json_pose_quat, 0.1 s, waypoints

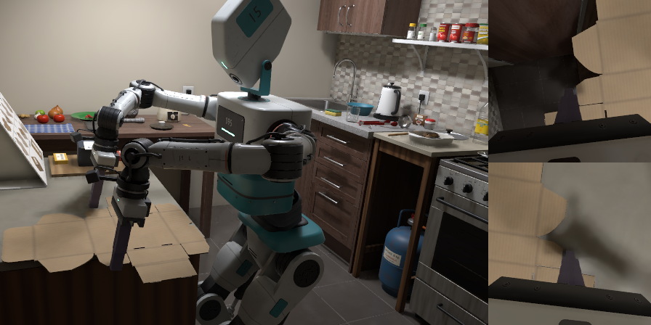R 539 -49 865, 18 0 -98, 0 -100 0, 0. L 538 323 866, 17 0 -98, 0 -100 0, 0. Base. Camera 697 1237 1385, -43 -86 -28, -90 42 9
{"right": {"position": [0.539, -0.049, 0.865], "rotation": [0.001, -0.996, -0.002, -0.088], "gripper": 0.000}, "left": {"position": [0.538, 0.323, 0.866], "rotation": [0.000, 0.996, 0.001, 0.087], "gripper": 0.000}, "base": [0.000, 0.000, 0.000]}

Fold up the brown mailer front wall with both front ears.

{"right": {"position": [0.530, -0.045, 0.895], "rotation": [0.001, -0.997, -0.002, -0.083], "gripper": 0.040}, "left": {"position": [0.529, 0.327, 0.886], "rotation": [0.032, 0.995, 0.083, 0.052]}}
